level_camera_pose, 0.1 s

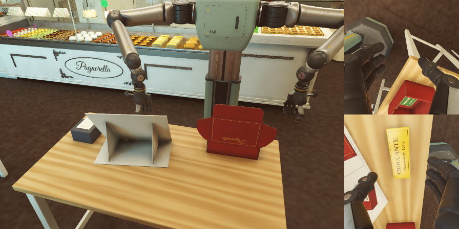R -185 745 1135, 0 100 0, 28 0 96, 89, tips 0 -54 145, 23 52 147, 0 52 146, -23 52 147. L 599 720 1047, -1 100 -1, 6 -1 -100, 59, tips 0 40 145, 23 -38 146, 0 -38 147, -23 -37 147. Base. Camera 1642, -2 55 83, 100 3 0
R454686534500600500528500596089t500500500i500500500m500500500r500500500 L650680512499600499506499400059t500500500i500500500m500500500r500500500 B500500500

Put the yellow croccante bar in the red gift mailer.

R454686533499600500528501596089r500501500 L650680511499600499506499400060i500501500
